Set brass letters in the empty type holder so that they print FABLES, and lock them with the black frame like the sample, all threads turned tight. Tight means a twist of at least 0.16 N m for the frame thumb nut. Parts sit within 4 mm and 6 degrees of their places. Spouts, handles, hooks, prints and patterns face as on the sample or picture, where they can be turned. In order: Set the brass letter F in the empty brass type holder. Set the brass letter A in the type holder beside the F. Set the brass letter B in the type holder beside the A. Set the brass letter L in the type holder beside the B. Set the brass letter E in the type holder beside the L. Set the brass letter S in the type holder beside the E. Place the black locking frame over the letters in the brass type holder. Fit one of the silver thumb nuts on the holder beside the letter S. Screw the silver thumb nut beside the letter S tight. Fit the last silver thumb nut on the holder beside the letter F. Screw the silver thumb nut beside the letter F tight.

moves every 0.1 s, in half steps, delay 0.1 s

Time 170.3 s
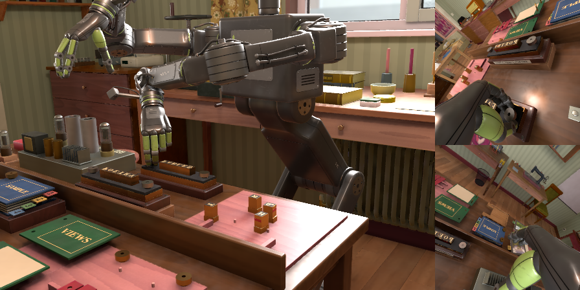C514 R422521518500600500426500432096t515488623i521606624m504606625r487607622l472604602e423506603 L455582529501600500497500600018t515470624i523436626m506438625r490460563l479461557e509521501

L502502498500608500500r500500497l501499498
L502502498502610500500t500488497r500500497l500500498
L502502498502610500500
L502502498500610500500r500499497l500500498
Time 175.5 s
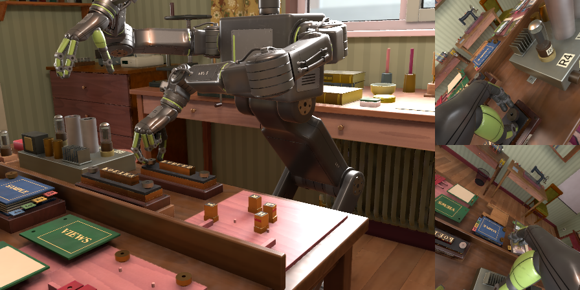C514 R422521518500600500426500432096t515488623i521606624m504606625r487607622l472604602e423506603 L455580529500600500581500558027t514474625i524432626m506432625r490459559l479461554e526525484

L501502504500396500500r500500502l500500502e426480568
L502500502498396500500r500500502e433468567
L502502500498394498500r500500502l500500502e443484569
L502506500500396500500r500500502e452478562
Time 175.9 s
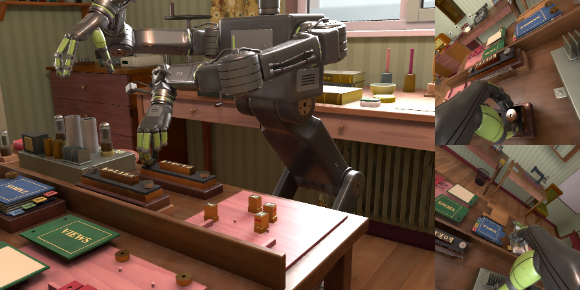C514 R422521518500600500426500432096t515488623i521606624m504606625r487607622l472604602e423506603 L455580529500600500517500598027t515474625i524432626m506432625r490459563l478461557e512525498

L502510500500410500500r500500502l500500502e462470552
L502508500500430500500r500500502l501500501e472476540
L502508500500456500500e488488522
L504506499
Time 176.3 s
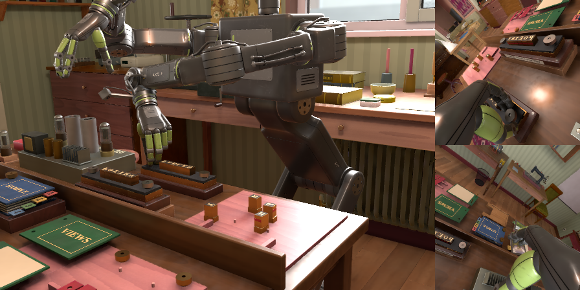C514 R422521518500600500426500432096t515488623i521606624m504606625r487607622l472604602e424507603 L454582529501600500449501586026t515474625i524432626m507434625r490459565l479461559e503520511

Lm500498501
hold
Lt500496500i500503500m500500502
L504502499500506500500t500494500i500506500m500503501
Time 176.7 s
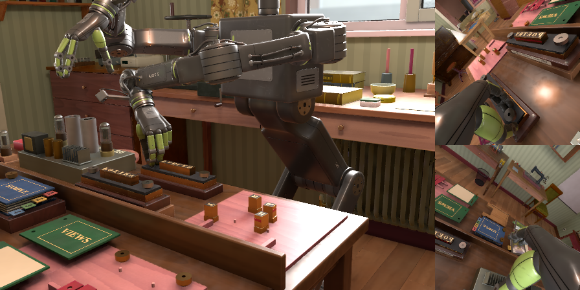C514 R422521518500600500426500432096t515488623i521606624m504606625r487607622l472604602e424506603 L454582529501600499446501584026t515474625i524432626m507435625r490459566l479461559e503520511

L504504499500512500500t500494500i500506500m500504500
L502504498500522502500t500499500i500506500m500506500
L502504498502534500500t500496499i500502499m500501499e509502483
L502504500502552500500t501491498i499503499m499502499r500500499l500500499
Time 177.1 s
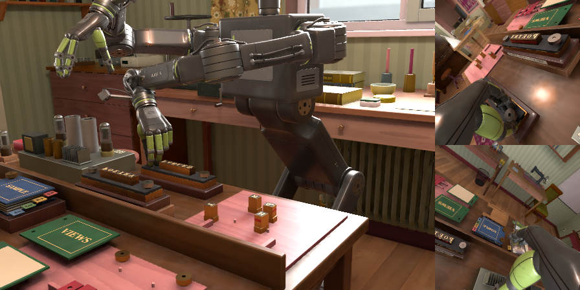C514 R422521518500600500427500432096t515488623i521606624m504606625r487607622l472604602e424506603 L455582529501600499456501590020t515472625i524437626m507438626r490459566l479461559e503520510

L502504500502568500500t501486496i499505498m499503498r500500497l500500497e523500462
L502504498500586500500t500485496i499506498m500505498e534506449
L502504498500600500500t499487496i499507498r500500497l501500497
L503504496500608500500r500500497l501499498
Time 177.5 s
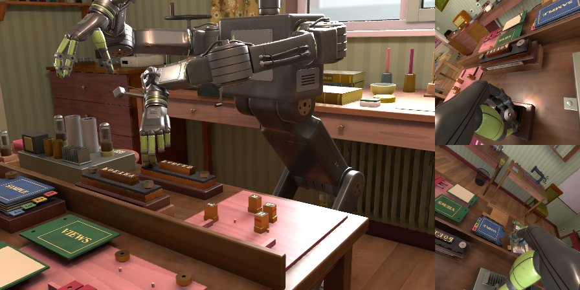C514 R422521518500600500426500432096t515488623i521606624m504606625r487607622l472604602e424506603 L455582529501600500518500598018t516470625i524437626m506438625r490459562l479461556e510520499

L503504496500612500500l501499498
L502504498500612500500r500500497l500500498
L502504498500612500500
L502504498500614500500r499499497l500500498
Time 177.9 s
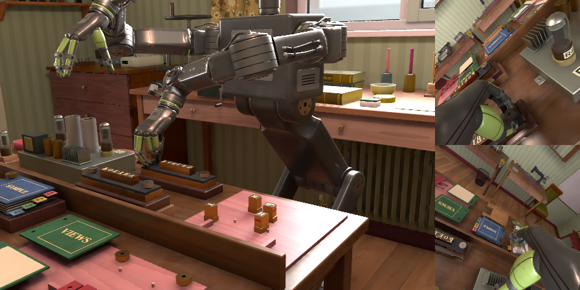C514 R422521518500600500426500432096t515488623i521606624m504606625r487607622l472604602e424507603 L455582529501600500583499555018t516470624i524437625m507438625r491459559l479460554e524515485

L502504498500614500500e568472452
L504504501500600500500
L504504501502582500500t498487496r500499498l500499499
L504504501502572498500
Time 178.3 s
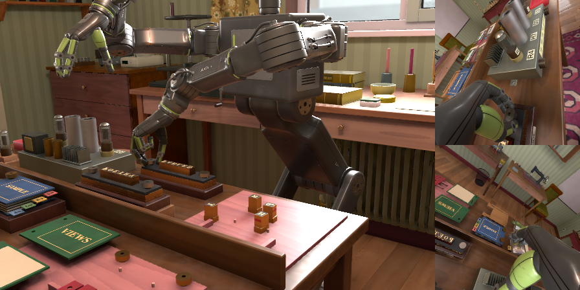C514 R422521518500600500426500432096t515488623i521606624m504606625r487607622l472604602e423506603 L455582529501600499600499492018t516470624i524437626m507438625r490459557l479460552e533511478

L502502500502566500500
L502502500500562500500
L502502498500558500500
L502502500500558500500e505552497
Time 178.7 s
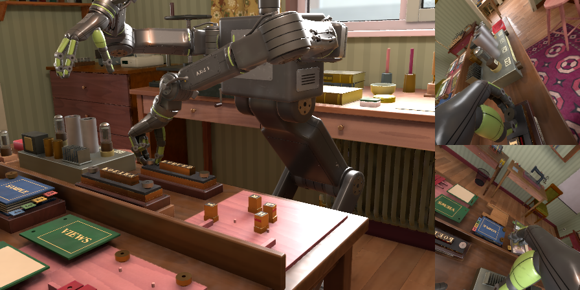C514 R422521518500600500426500432096t515488623i521606624m504606625r487607622l472604602e423506603 L455582529501600499583498444017t515469624i524437626m507438625r490458556l478459551e535508478

L502502498500564500500e502586500
L502502498502574500500e489600514
L504502499502584500500t498489497i499509497r500499500l500499499
L506504501500596498500
